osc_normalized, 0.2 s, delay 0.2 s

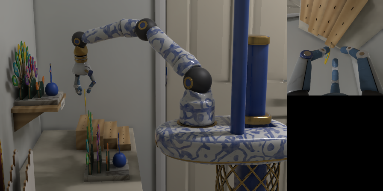R 536 -389 1012, 0 -19 -98, 100 0 0, 34, tips 0 -25 147, 22 12 146, -22 13 146. Base. Camera 385 1615 1394, -7 -98 -20, -100 7 -1

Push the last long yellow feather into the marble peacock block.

[-0.011, -0.097, 0.030, -0.061, 0.007, -0.007, 0.52, 0.000, 0.000, 0.000, 0.000, 0.000, 0.000, 0.000, 0.000, 0.000, 0.000, 0.000, 0.000]
